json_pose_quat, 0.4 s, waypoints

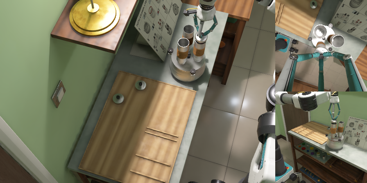R 363 -573 332, 0 -3 -100, -11 -99 3, 12, tips 0 -11 199, 11 7 199, -11 7 200. Base. Camera 277 490 1747, 17 -44 -88, -96 -29 -4
{"arm": {"position": [0.363, -0.573, 0.332], "rotation": [0.017, 0.998, -0.054, 0.002], "gripper": 0.012, "thumb": [0.000, -0.011, 0.199], "index": [0.011, 0.007, 0.199], "middle": [-0.011, 0.007, 0.200]}, "base": [0.000, 0.000, 0.000]}

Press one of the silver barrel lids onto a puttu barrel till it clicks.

{"arm": {"position": [0.359, -0.570, 0.317], "rotation": [0.053, 0.997, -0.055, 0.031], "gripper": 0.000, "thumb": [0.000, 0.001, 0.195], "index": [-0.006, -0.003, 0.191], "middle": [0.008, -0.005, 0.192]}}
